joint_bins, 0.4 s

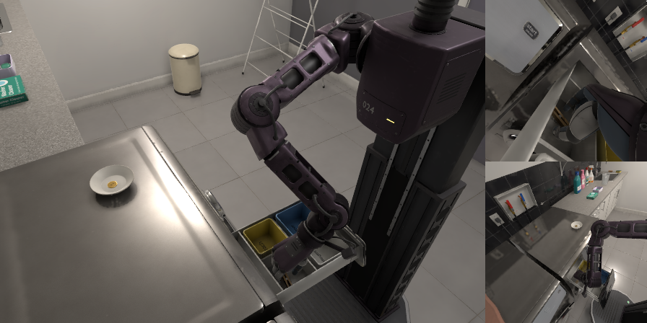R joints 79 -4 -129 101 39 -81 129, 397 73 17, -1 -9 -100, 100 -6 -1, 19, tips 12 17 104, 12 61 105, 6 37 63, -8 34 56, -18 33 50. Torso joints 774. Camera 716 401 758, -39 -64 -66, -85 52 0

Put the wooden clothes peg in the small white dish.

126 128 127 127 124 127 130 35 128 132 128 128 123 128 128 128 128 128 128 128 128 128 128 128
